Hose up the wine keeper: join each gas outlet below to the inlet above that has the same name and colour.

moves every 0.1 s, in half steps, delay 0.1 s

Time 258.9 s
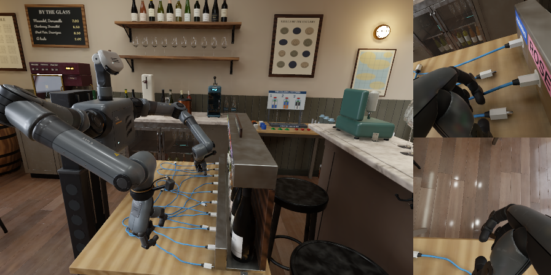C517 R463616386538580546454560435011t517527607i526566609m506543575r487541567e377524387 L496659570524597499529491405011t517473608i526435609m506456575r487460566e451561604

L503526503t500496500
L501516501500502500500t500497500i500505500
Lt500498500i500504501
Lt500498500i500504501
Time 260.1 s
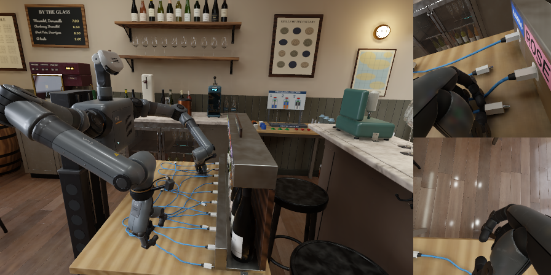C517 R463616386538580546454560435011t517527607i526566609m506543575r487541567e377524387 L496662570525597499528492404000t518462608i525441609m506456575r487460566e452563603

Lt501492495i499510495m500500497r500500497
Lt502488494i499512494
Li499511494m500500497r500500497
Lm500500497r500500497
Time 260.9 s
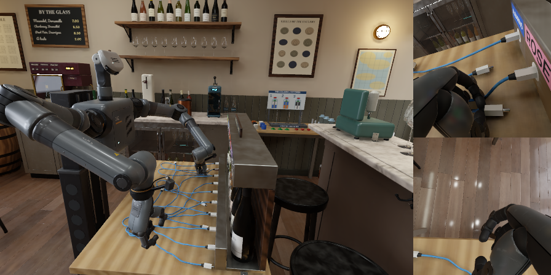C517 R463616386538580546454560435011t517527607i526566609m506543575r487541567e377524387 L496661570524597499528492404000t517460606i525443608m506456568r487460560e452562604

L500464497497500500500m500500497r500499498
L499438499494500500500t502493497i499508496m500500497
L497420497493500501500t502497499i500505498m500500497r500499499
L490402493492498500500t502496498m500499498r500499499
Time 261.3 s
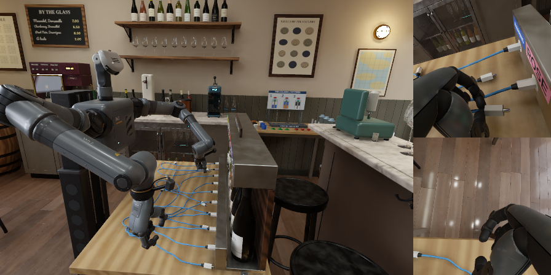C517 R463616386538580546454560435011t517527607i526566609m506543575r487541567e377524387 L496647569524597495528488405000t517461607i525443609m506456564r487459558e449555608

L485390487489498500500t502494497i500507496r500499499
L479388481487498495500t502492496i499508495r500499499
L474388475486498488500t502491496i499509495r500499499
L469388469484496480500t502490495i499510494
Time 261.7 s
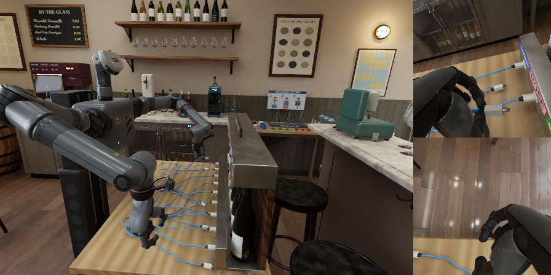C517 R464616386538580546454560435011t517527607i526566609m506543575r487541567e377524387 L491622564531594486528476407000t516461606i525443608m506455563r486458556e442544616

L466388466484492474500t503489494i499511493
L466390466484490471500i499511494
L466392466484490471500
L466392466482492478500e466456510
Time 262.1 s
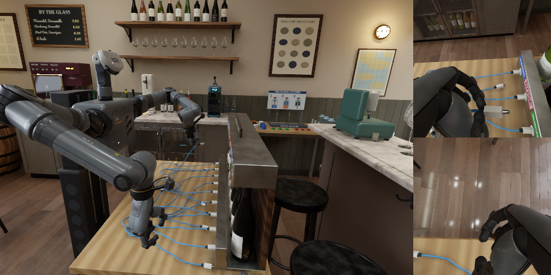C517 R463616386538580546454560435011t517527607i526566609m506543575r487541567e377524387 L484598557551583478527459413000t516460606i525444608m506455563r486457556e433534621

L466392466484492485500
L469392466482494492500
L469392466482496498500
L469392466482496501500
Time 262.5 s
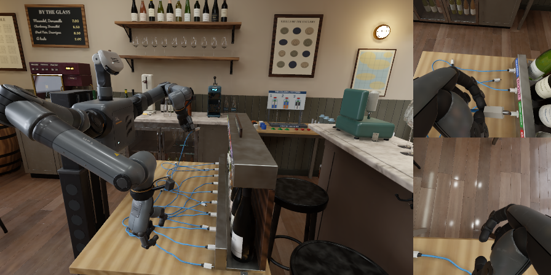C517 R463616386538580546454560435011t517527607i526566609m506543575r487541567e377524387 L477574549557576470529447420000t516460606i525444608m506455563r486457556e428526622

L467390465482498501500
L470392459483498502500
L481402450481498504500e521472475
L510446431483500505500e545480461
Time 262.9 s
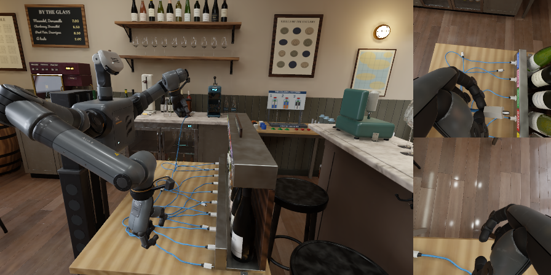C517 R463616386538580546454560435011t517527607i526566609m506543575r487541567e377524387 L472554541557573462531439427000t516460606i525444608m506455563r486457556e429521619

L541496415484502506500e567494446
L561538416484506512500
L568560423484512521500
L569572430483520529500
